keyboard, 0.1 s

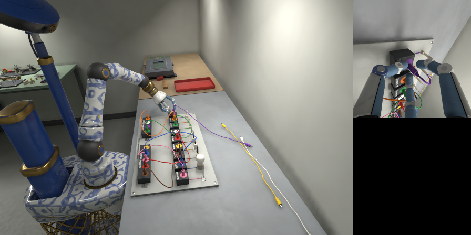R -72 631 1130, 63 77 -11, 73 -64 -26, 25, tips 0 -19 147, 20 7 144, -20 4 145. Base. Camera 702, -4 52 85, 100 7 0

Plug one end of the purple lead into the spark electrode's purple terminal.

> d1 r4 s1 i1 j7 z7
